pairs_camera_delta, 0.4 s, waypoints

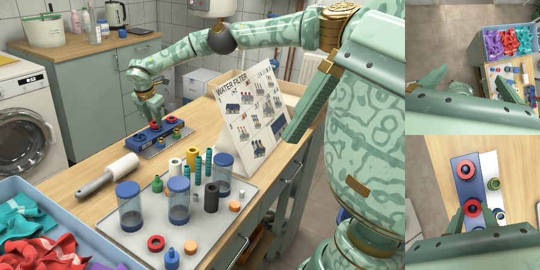R -177 -52 1109, 12 72 68, 81 33 -49, 40. L 124 30 262, -43 82 36, -51 -56 65, 110. Base. Camera 598, 3 -86 -51

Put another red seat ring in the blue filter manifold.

R: position x=+3 y=+1 z=+2 grip=-6 | L: position x=+0 y=+0 z=+0
